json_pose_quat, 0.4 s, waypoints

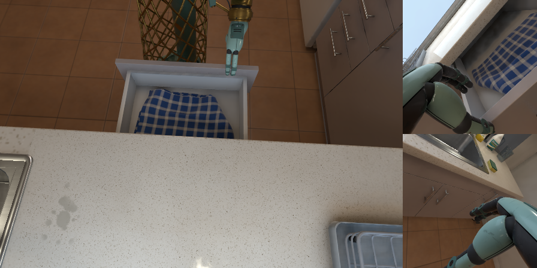R 427 5 1043, 0 0 -100, 100 0 0, 81, tips 13 -10 103, 18 89 104, 3 90 105. L 109 470 888, 11 10 -99, -70 -70 -14, 59, tips 13 -3 105, 17 -75 105, 3 -75 105. Camera 461 728 1457, -23 -24 -94, -74 67 1
{"right": {"position": [0.427, 0.005, 1.043], "rotation": [0.001, -0.707, -0.708, 0.001], "gripper": 0.081, "thumb": [0.013, -0.010, 0.103], "index": [0.018, 0.089, 0.104], "middle": [0.003, 0.090, 0.105]}, "left": {"position": [0.109, 0.470, 0.888], "rotation": [0.065, -0.920, 0.385, -0.030], "gripper": 0.059, "thumb": [0.013, -0.003, 0.105], "index": [0.017, -0.075, 0.105], "middle": [0.003, -0.075, 0.105]}}

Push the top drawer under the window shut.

{"right": {"position": [0.427, 0.006, 1.043], "rotation": [0.000, -0.707, -0.708, 0.001]}, "left": {"position": [0.033, 0.450, 0.860], "rotation": [0.157, -0.911, 0.377, -0.067], "gripper": 0.060, "thumb": [0.013, -0.003, 0.104], "middle": [0.003, -0.076, 0.105]}}
